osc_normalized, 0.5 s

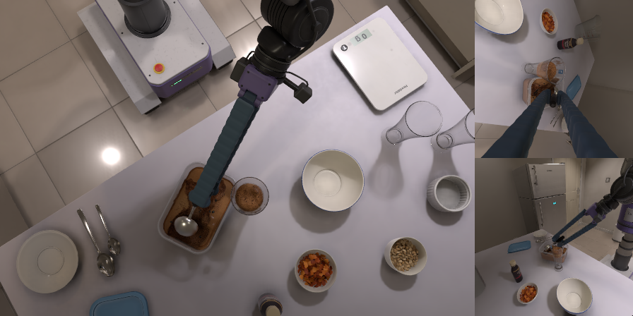R 838 -173 152, 29 -66 -69, 32 -61 72, 20. Camera 945 -158 985, -15 9 -98, 55 84 0

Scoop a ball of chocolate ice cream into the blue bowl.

[0.000, -0.005, -0.083, 0.000, 0.000, 0.000, 1.00]
